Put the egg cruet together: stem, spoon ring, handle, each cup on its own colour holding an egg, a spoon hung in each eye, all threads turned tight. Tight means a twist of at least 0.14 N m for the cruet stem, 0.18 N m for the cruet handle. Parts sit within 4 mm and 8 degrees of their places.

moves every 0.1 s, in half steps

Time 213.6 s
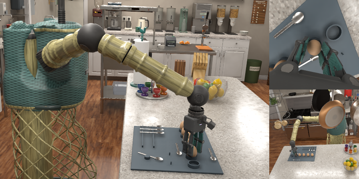C516 R568656568500600500420500439041e460548586

R499498503500500500496
hold
hold
R500480500
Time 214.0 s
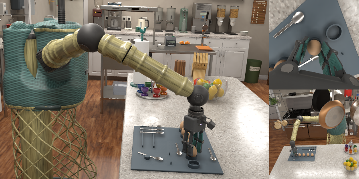C516 R567655568500600500420500439041e460548586

R499456503
R496428518
R492414539
R485424568500502500500e474448509
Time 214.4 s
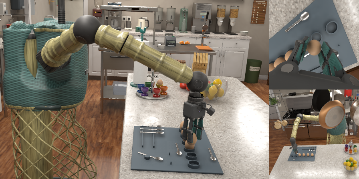C516 R566640573500600500420500440041e456540587

R481450591e474454509
R477470605e481456513
R476480610e489458517
R476484610e492460520
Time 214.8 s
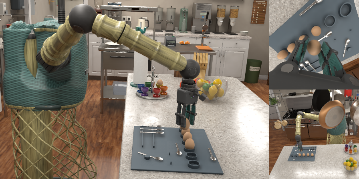C516 R561634595501600500420500440041e451530590

R474484610e495462523
R476484610e500464525
R476486610501502502500e503464527
R477486612e506464530
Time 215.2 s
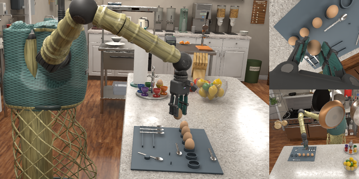C516 R556631619500600499419500441041e451522595

R475484612e507462533
R474484610e508464535
R476484610502502499500e510466537
R477484612e514464542
